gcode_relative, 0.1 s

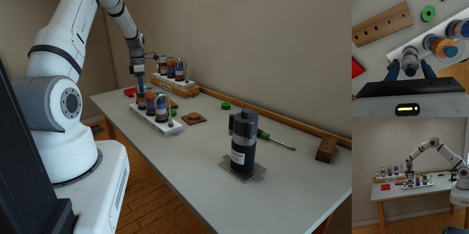R 665 -111 133, -1 0 -100, -99 -13 1, 58. Base. Camera -375 -269 465, 90 0 -44, -3 -100 -6

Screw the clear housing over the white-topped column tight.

G91 G1 X0.0 Y0.0 Z0.0 A-0.2 B0.1 C-11.3 S52.2
